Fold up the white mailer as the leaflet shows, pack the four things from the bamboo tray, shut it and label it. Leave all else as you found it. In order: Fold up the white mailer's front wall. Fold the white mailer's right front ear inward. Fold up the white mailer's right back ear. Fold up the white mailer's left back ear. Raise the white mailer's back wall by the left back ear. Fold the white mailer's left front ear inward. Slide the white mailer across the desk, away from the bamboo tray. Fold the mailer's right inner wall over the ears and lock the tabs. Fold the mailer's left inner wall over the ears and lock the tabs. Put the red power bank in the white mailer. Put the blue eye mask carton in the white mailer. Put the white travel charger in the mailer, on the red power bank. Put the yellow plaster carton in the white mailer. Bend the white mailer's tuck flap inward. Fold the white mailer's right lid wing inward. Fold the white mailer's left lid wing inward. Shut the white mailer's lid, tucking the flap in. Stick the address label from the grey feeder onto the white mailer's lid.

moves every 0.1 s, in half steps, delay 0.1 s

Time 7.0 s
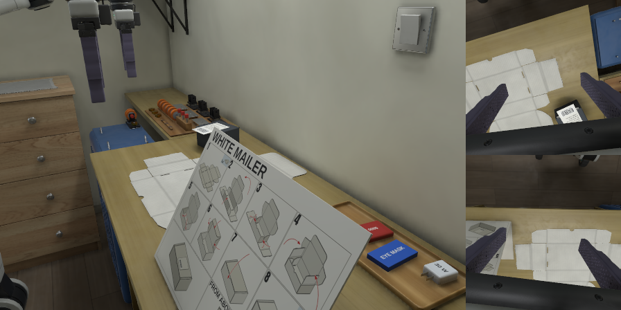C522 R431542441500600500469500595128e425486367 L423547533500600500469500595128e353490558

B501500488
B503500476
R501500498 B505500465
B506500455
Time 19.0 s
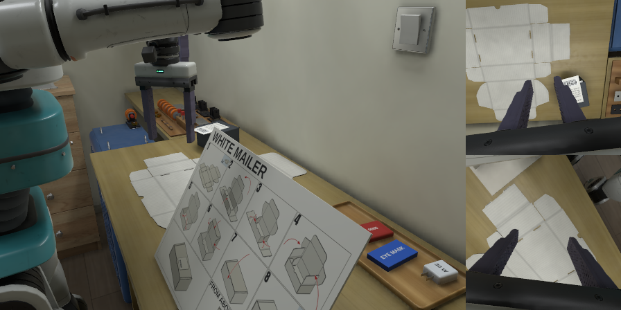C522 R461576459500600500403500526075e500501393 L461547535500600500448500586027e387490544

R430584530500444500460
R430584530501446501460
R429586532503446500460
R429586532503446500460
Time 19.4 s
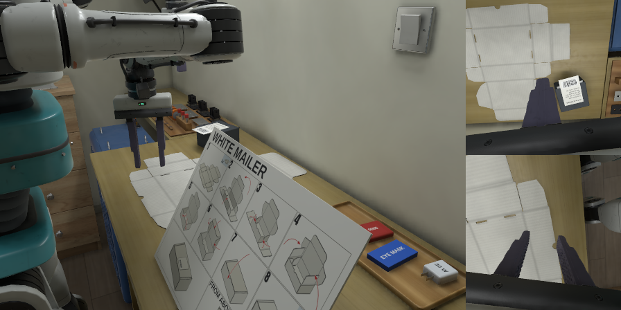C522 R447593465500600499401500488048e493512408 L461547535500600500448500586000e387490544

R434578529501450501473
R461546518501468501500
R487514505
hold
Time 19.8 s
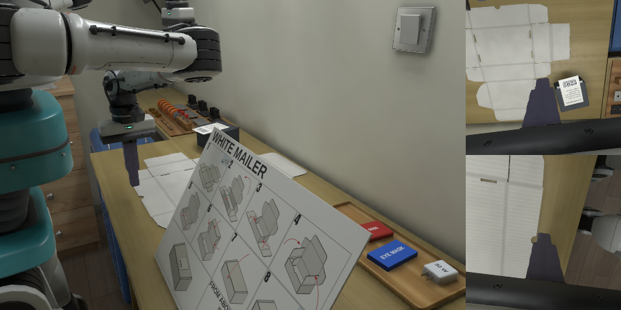C522 R434609471500600500411500454000e484521419 L461547535500600500448500586000e387490544

hold
hold
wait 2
L504504496497498500500
L511514488494494497500
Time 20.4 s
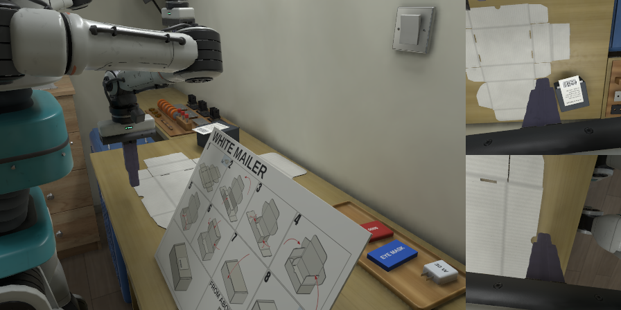C522 R434609471500600500411500455000e484521419 L461547535500600500448500586000e387490544

L518522478490490496500
L523530470486484498500e513508498
L530540462482480496500
L537548452477474495500
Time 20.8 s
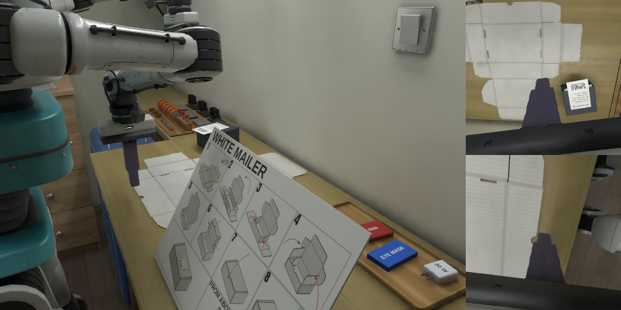C522 R434609471500600500411500455000e484521419 L465552531502600493442507581000e389492543

L542554444473468497500e523526497
L549556436469462498500e524530495
L552562431465456500500e524536495
L556566426462450502500e522544494
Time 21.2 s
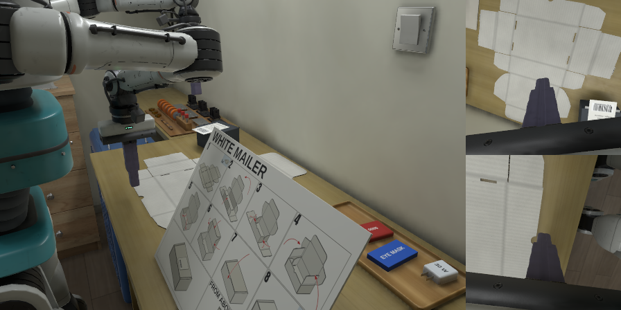C522 R434609471500600500411500455000e484521419 L474563519508596474425523562000e394498543

L560568425458442507500e528552491
L566570422454436508500e524556489
L567574426451428514500e524560487
L569576433448422520500e518566484
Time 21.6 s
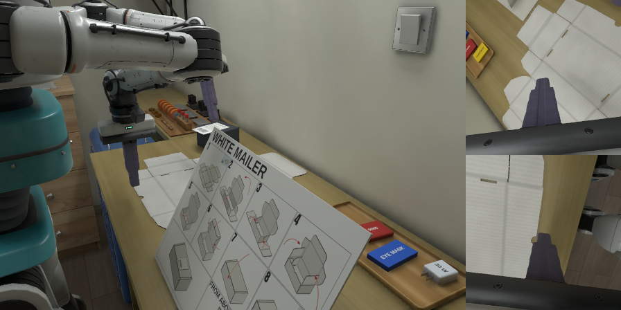C522 R434609471500600500411500455000e484521419 L488579502520585451406531515000e400509540

L572572439444416521500e516570483
L572558444437412526500e508564483
L572528455431410529500e502554486
L570492470427416528500e497538492
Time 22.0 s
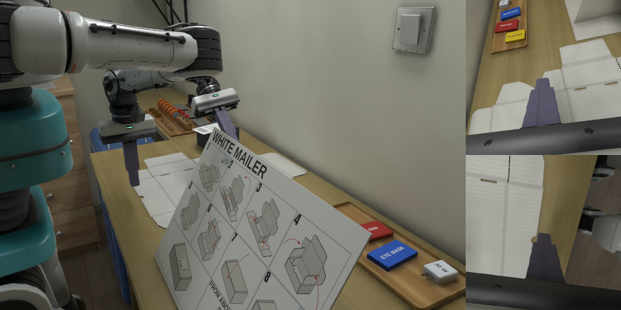C522 R434609471500600500411500455000e484521419 L503594488542565437415505448000e405524536

L560460486427424525500e487518502
L552446500427430525500e486510506
L547446514427434528500e486508506
L539456526427436530500e485504508
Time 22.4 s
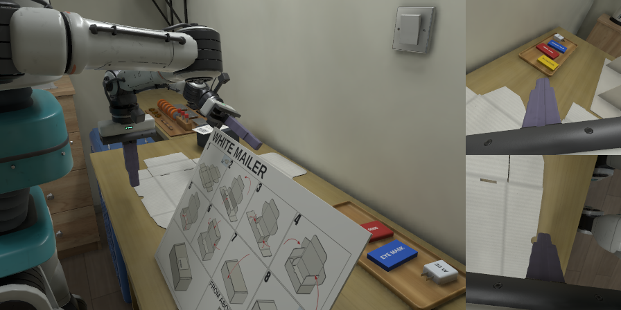C522 R434609471500600500411500455000e484521419 L517588483568542440462451422000e403529536

L529470533426438535500e485504508
L519488538426438537500e485502508
L511500538426440540500
L505508535429444543500
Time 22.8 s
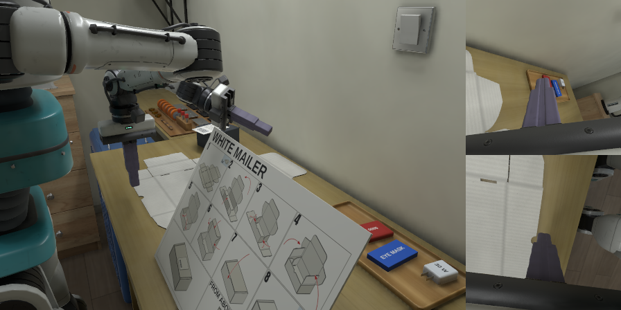C522 R434609471500600500411500455000e484521419 L524581491584533458513411456000e400529537

L501506531432448543500
L496502524435450540500
L491502519439452541500e499486504
L483510515442454544500e502480504
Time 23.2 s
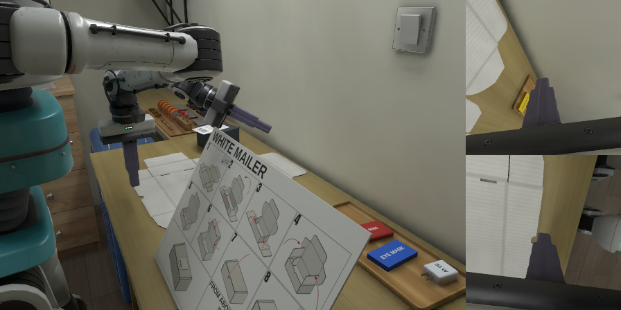C522 R434609471500600500411500455000e484521419 L524582497586541472546412511000e399527538

L475522515442454547500e506480503
L464540521445452552500e504484501
L451552525448448555500e506486500
L438562524452446559500e507490498
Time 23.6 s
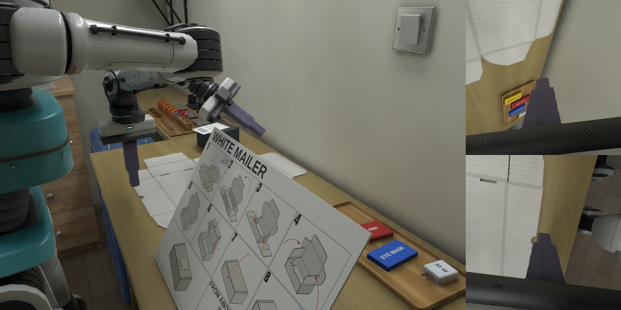C522 R434609471500600500411500455000e484521419 L518587502575563480556455569000e400523539

L428564520455446562500e504494498
L423556512459448561500e508496497
L419546504462450558500e504494498
L419534495463454556500e508496497
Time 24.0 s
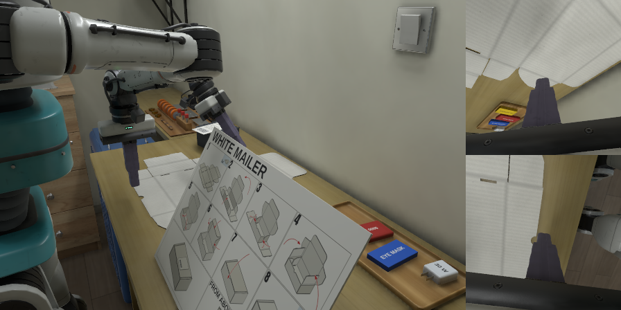C522 R434609471500600500411500455000e484521419 L503601506549585480529506595000e401522539

L425520487466460553500e506498497
L432508479470466549500e503498497
L439498478476470543500e506498497
L446492476477474539500e501498499
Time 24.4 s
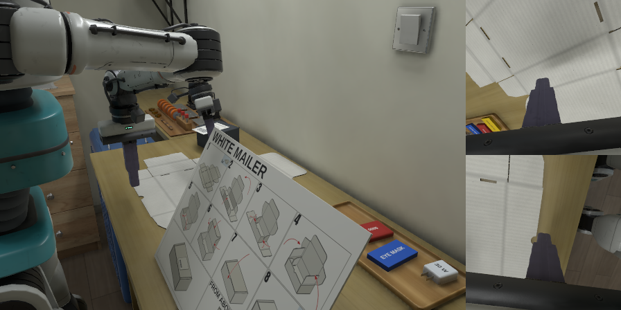C522 R434609471500600500411500455000e484521419 L486606503521592468490535593000e402521538

L454490476480478533500e504498498
L464488480484482529500e506498497
L471486484487486523500e508500497
L477488487489490517500e504502498
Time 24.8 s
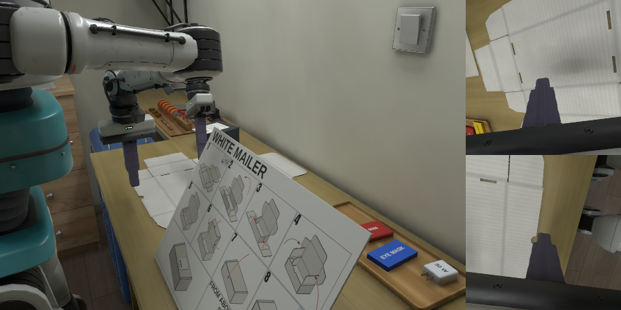C522 R434609471500600500411500455000e484521419 L476603498504590456463542583000e402520538

L484492491492494512500e500500500
L491496495496496507500
hold
hold
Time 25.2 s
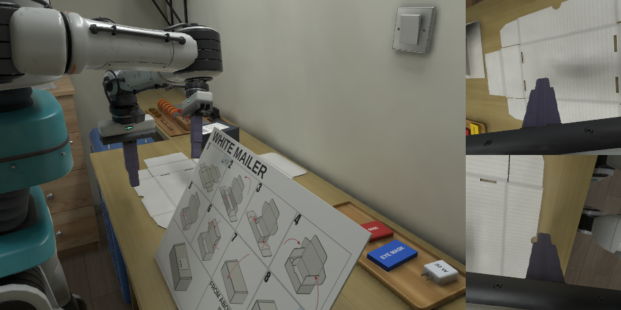C522 R434609471500600500411500455000e484521419 L472601496498587450454543578000e402520538

hold
R497524500 L504538504500502500500
R496550499 L510576507
R496560499 L513586507
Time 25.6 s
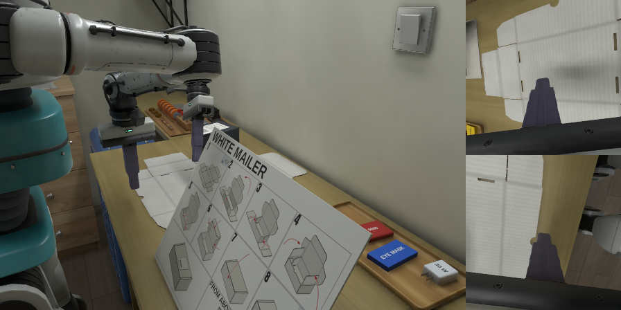C522 R433612471499600500411500455000e484522419 L473607497497587450455543578000e404522537

R496554499 L513576507
R499538499 L506556503
R500522500 L501538501500500500500
R507510504 L501520501
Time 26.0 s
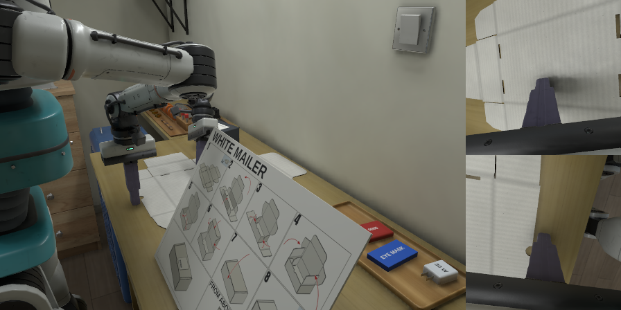C522 R433623470500600500411500455000e481528419 L475621497497586450455544578000e408532531

R511504505
R513502507
R513500507
R511498505
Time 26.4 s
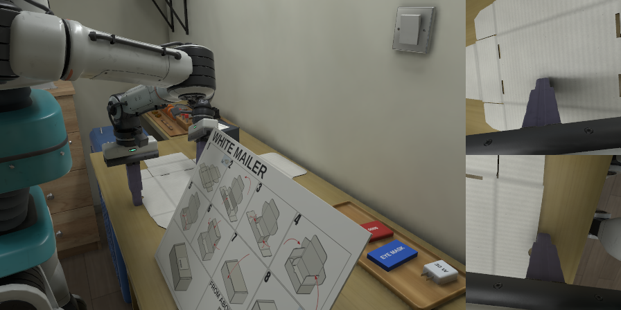C522 R434623471500600500411500455000e481529419 L475621497496586449455544578000e409533530

R507496504500500497500
R509488505504500490500
R510480507509500481500
R516472509516500468500
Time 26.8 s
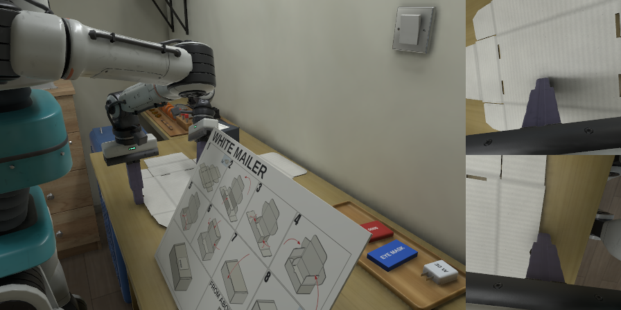C522 R435622471504600502411504455000e481528420 L475621498497586450455544578000e409533530

R520466511521500460500
R529458516521500460500
R542456523519500466500
R555458530513502474500
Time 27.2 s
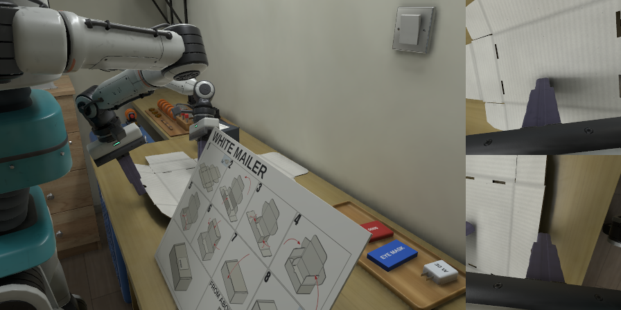C522 R437615472527595514415530456000e477521426 L476621498498586450455544578000e409533530

R565464534508502483500e510476495
R566480535504500490500
R566498535504500493500
R563516532
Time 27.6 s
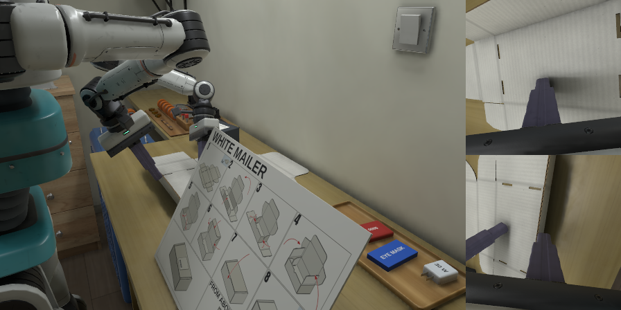C522 R450608479539590520420544459000e478515426 L476622498499587450455544578000e409533530

R556524528
R544534520497500506500
R533538515496500510500
R520528508496500507500
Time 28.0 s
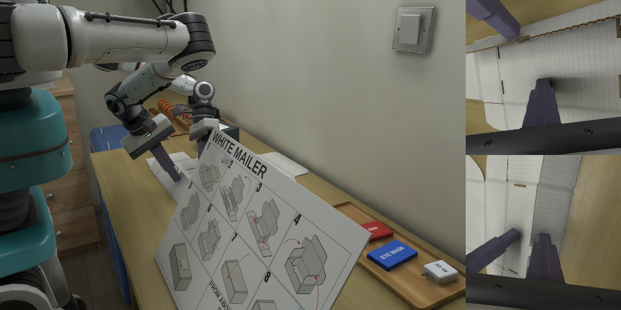C522 R460613485538590520419543459000e480516424 L476622498499587450455544578000e409533530

hold
hold
hold
hold
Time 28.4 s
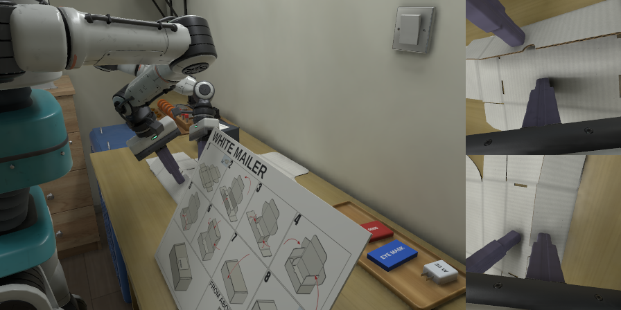C522 R462614485537591519419541459000e481517423 L476622498499587450455544578000e409533530

hold
hold
hold
R486496465488500522540
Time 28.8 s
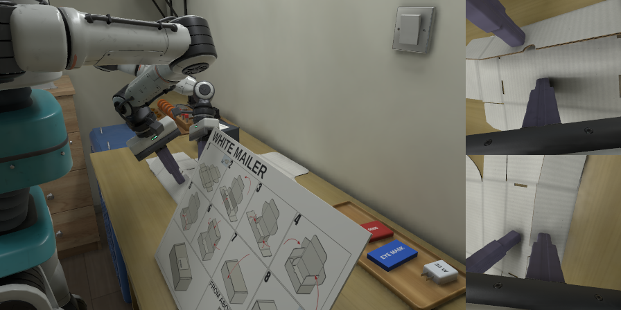C522 R462614485537591519419541459000e481517423 L476622498499587450455544578000e409533530

R470486430477500542540
R464488422480500539540
R460496426485500527540
R458502428487500523539
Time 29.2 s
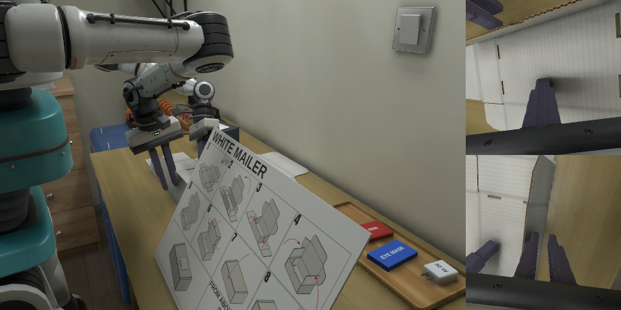C522 R455612472514599508412516455028e488516414 L476622498498587450455544578000e409533530

R461506428488500522500
R481510427492500514500
R502514428495500509500
R519518430
